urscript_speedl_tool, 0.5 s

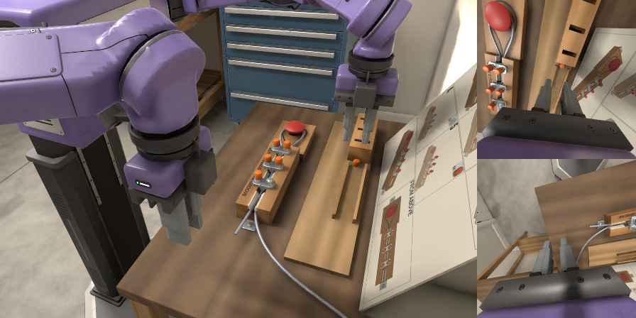R -83 329 303, 0 100 0, 42 0 91, 18. L 199 372 556, -1 100 0, 95 1 -30, 22. Base. Camera 472, -3 60 80, 100 5 0

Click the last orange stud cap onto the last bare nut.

speedl(in_tool([0.000, 0.000, 0.000, 0.00, 0.00, 0.00]), a=5) # right
rq_move(205) # right
speedl(in_tool([0.004, 0.007, 0.061, -0.01, 0.00, 0.07]), a=5) # left
rq_move(194) # left
set_base([0.000, 0.000, 0.000])
